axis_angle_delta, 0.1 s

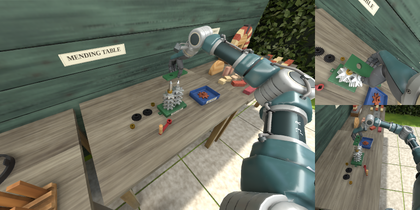R 636 -356 270, 0 0 -100, 98 20 0, 41, tips 15 18 124, 21 73 126, 4 74 125, -12 74 121, -27 69 109. Base. Head -23 42. Camera 131 -38 572, 68 -28 -68, -39 -92 0

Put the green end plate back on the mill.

position: 0.0 -0.3 -1.0; rotation: -0.93 -0.35 -0.08 0.1; gripper: 2.6; thumb: 0.1 3.4 -1.1; index: 0.0 -1.9 -0.5; middle: 0.1 -1.1 -0.3; ring: 0.0 -0.4 -0.1; little: 0.0 0.0 0.0
base: 0.0 0.0 0.0
